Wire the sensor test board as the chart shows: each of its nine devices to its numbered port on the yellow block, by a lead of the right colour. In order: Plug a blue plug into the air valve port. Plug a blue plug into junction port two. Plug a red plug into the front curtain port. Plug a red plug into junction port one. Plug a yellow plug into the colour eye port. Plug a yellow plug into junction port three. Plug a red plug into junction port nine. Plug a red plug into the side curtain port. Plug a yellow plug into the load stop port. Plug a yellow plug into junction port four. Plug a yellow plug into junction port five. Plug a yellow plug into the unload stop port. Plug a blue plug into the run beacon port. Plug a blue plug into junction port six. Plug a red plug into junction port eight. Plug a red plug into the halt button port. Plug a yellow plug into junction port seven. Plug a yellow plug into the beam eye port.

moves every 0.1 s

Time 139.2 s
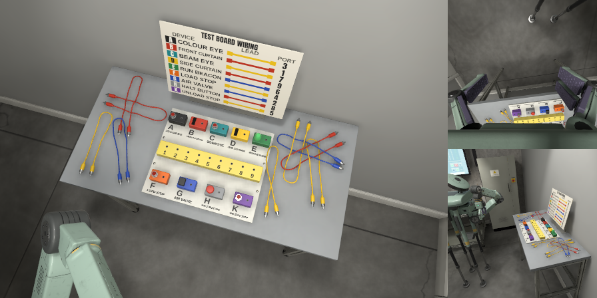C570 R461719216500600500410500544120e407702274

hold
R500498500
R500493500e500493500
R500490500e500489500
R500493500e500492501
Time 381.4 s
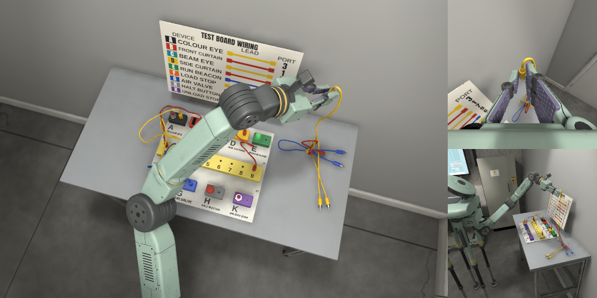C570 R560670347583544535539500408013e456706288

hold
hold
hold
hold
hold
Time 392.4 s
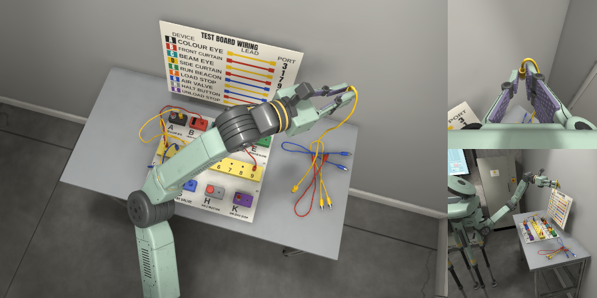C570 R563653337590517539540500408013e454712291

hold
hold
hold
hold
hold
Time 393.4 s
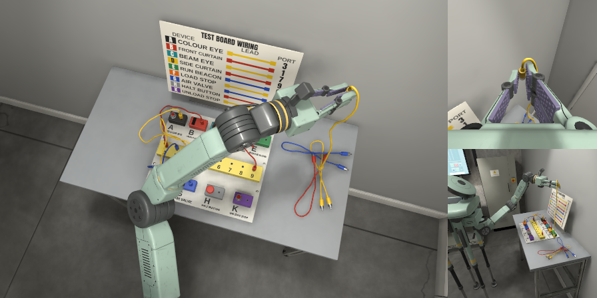C570 R563654337590517539540500408013e454712291

hold
hold
hold
hold
hold
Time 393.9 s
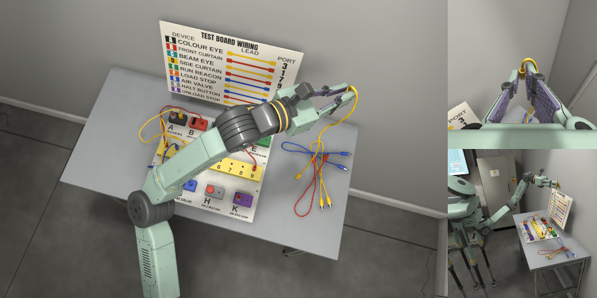C570 R563654337590517539540500408013e454712291

hold
hold
hold
hold
hold
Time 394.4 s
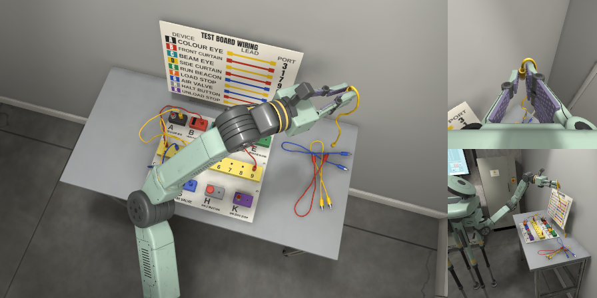C570 R563654337590517539540500408013e454712291

hold
hold
hold
hold
hold
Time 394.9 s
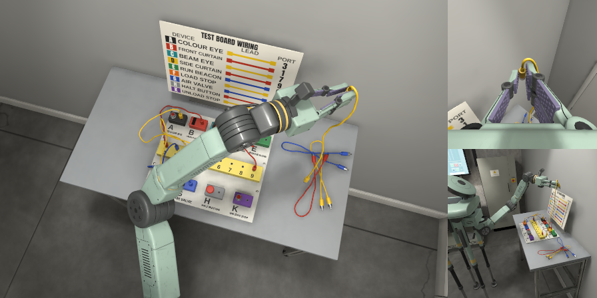C570 R563654337590517539540500408013e454712291

hold
hold
hold
hold
hold
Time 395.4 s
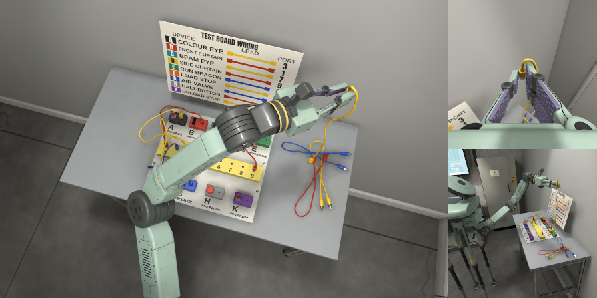C570 R563654337590517539540500408013e454712291

hold
hold
hold
hold
hold
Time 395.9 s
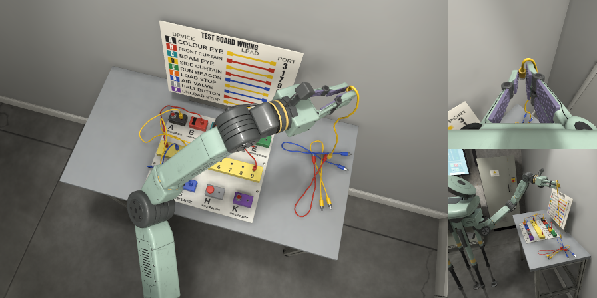C570 R563654337590517539540500408013e454712291

hold
hold
hold
hold
hold
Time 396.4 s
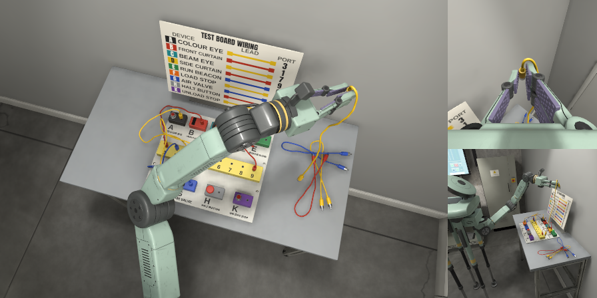C570 R563654337590517539540500408013e454712291

hold
hold
hold
hold
hold
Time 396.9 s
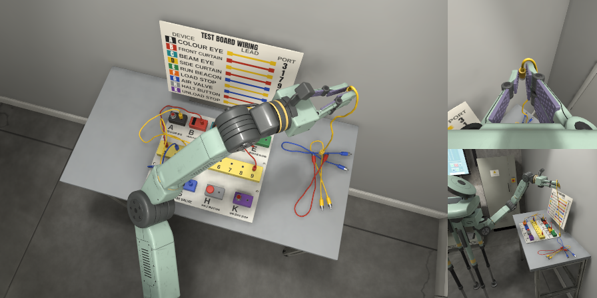C570 R563654337590517539540500408013e454712291

hold
hold
hold
hold
hold
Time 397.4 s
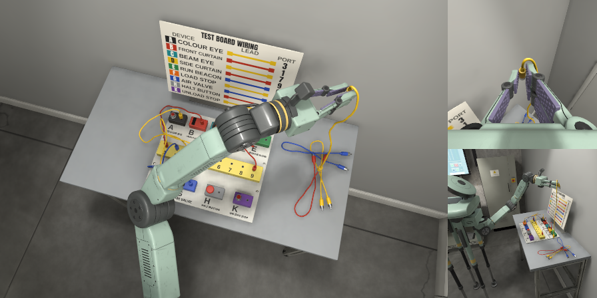C570 R563654337590517539540500408013e454712291

hold
hold
hold
hold
hold
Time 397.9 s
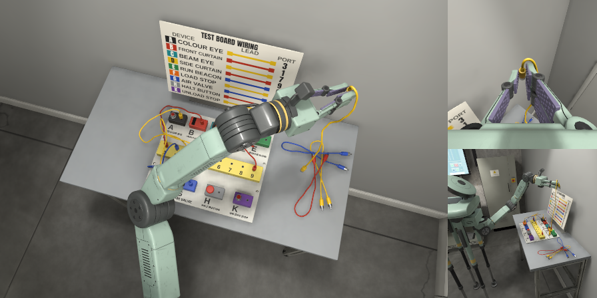C570 R563654337590517539540500408013e454712291

hold
hold
hold
hold
hold
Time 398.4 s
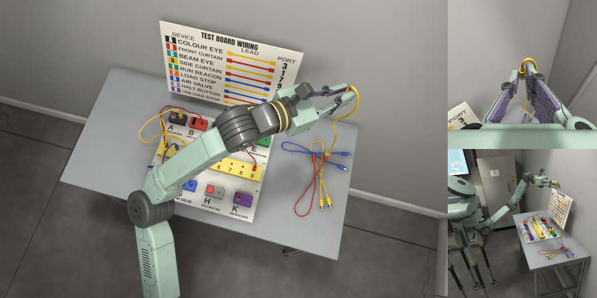C570 R563654337590517539540500408013e454712291

hold
hold
hold
hold
hold
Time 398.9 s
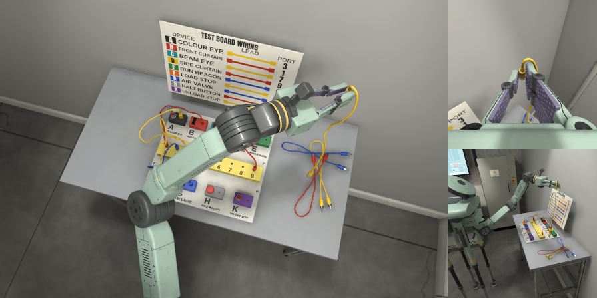C570 R563654337590517539540500408013e454712291

hold
hold
hold
hold
hold
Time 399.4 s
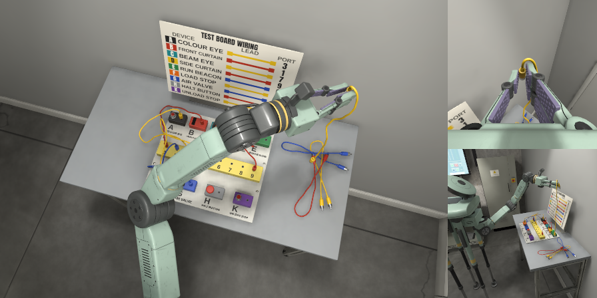C570 R563654337590517539540500408013e454712291

hold
hold
hold
hold
hold
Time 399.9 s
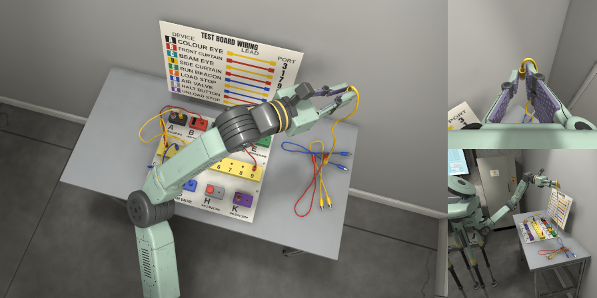C570 R563654337590517539540500408013e454712291

hold
hold
hold
hold
hold
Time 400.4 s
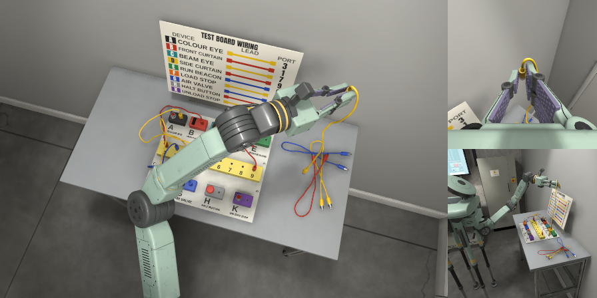C570 R563654337590517539540500408013e454712291

hold
hold
hold
hold
hold
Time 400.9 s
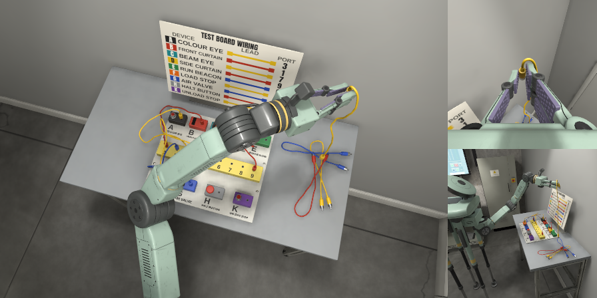C570 R563654337590517539540500408013e454712291

hold
hold
hold
hold
hold
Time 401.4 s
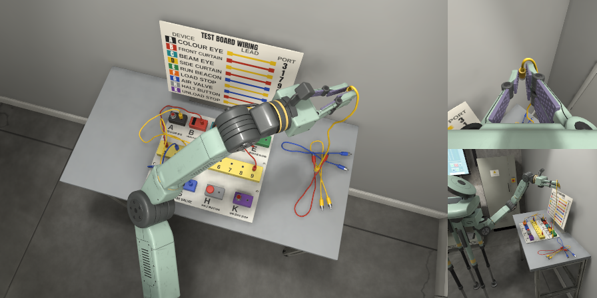C570 R563654337590517539540500408013e454712291

R494509491499500502500
R488519481498500505500
R485522478498500506500
R486522478497501506500
R487522478497501506500
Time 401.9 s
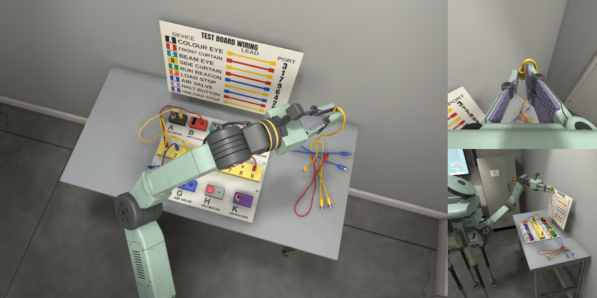C570 R557662328589525539540500408013e445715290

R487522479497501506500
R486523478497500506500
R486522478497500506500
R486522478497500506500
R487522479497501506500
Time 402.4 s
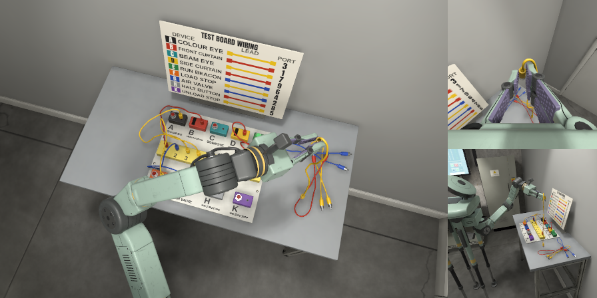C570 R550673318586535538540500408013e434717288

R487522479497501506500
R487521480498500506500
R492518487e492507499
R498513496499501501500
R499511501
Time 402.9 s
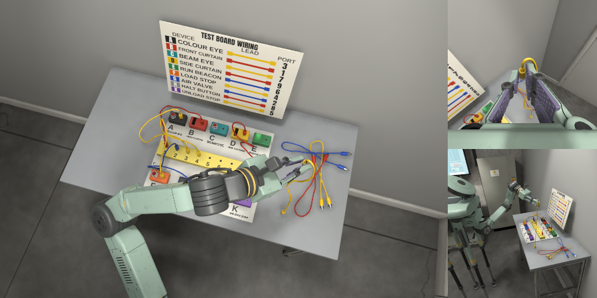C570 R545685308583543536540500408013e429721287

R497510502
R495510502
R493512504500499501500
R485517509498496502500
R475522513497493502500
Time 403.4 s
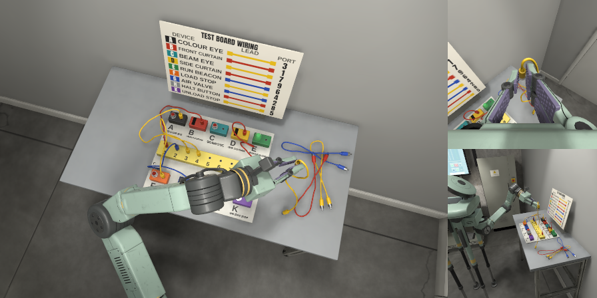C570 R540692311581545537542500409013e424726286

R466527518496488503500
R462534521494482505500
R461538522493478506500
R460541523493474506500
R461543524494472505500
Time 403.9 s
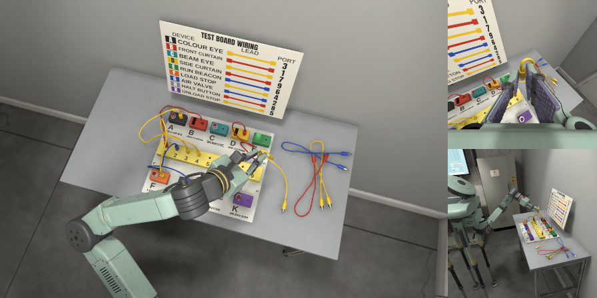C570 R520711323560555558571495430013e409728277

R463543523495471504500e486494486
R463543523497470504500e491494490
R463544523498471503500
R463545522499473502500
R465545521500476502500
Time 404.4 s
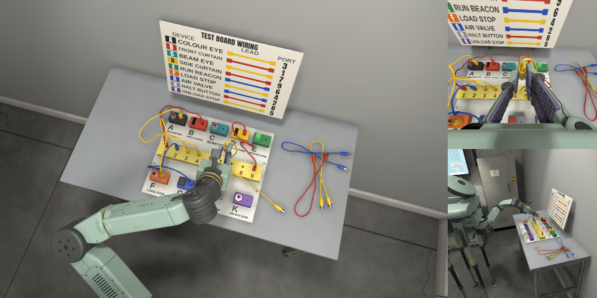C570 R501733334524561576596497473013e403727272

R471547517501482502500
R478548513501488501500
R487544508500493500500
R495537504
R499529501
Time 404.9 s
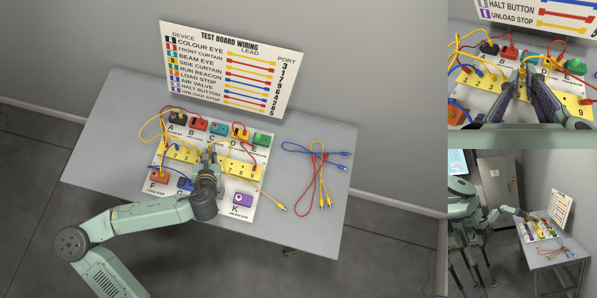C570 R489760342503560580600498498013e401736271

R500521499
R500512499
hold
hold
hold
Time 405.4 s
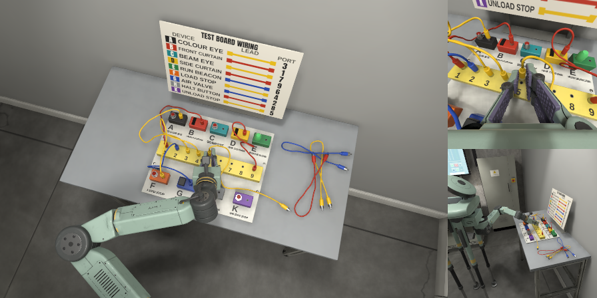C570 R489766342503561579600498498013e400739271

hold
hold
hold
hold
hold
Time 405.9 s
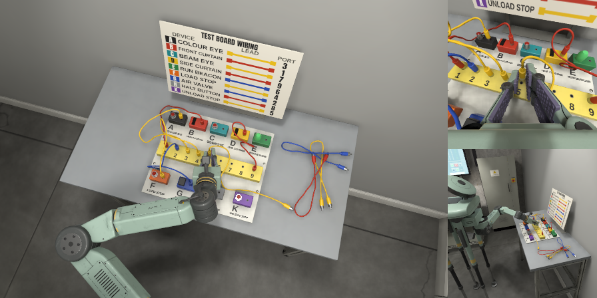C570 R489766342503561579600498498013e400739271

hold
hold
hold
hold
hold
